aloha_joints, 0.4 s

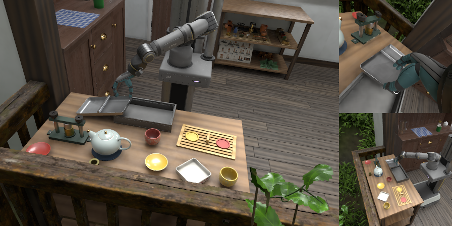R joints -38 55 -74 104 -138 -39 -129, 494 -204 111, 21 11 -97, -3 -99 -11, 51, tips 13 8 105, 18 71 106, 4 71 105. Torso joints 474. Base. Camera 1425 90 768, -79 -7 -61, -15 98 9
[-0.660, 0.954, -1.290, 1.821, -2.417, -0.680, -2.259, 0.64, 0.013, 0.008, 0.105, 0.018, 0.071, 0.106, 0.004, 0.071, 0.105, 0.474, 0.000, 0.000, 0.000]

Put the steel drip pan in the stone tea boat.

[-0.220, 0.950, -1.110, 1.565, -2.351, -0.763, -2.446, 0.66, 0.013, 0.007, 0.104, 0.018, 0.071, 0.106, 0.004, 0.072, 0.105, 0.474, 0.000, 0.000, 0.000]
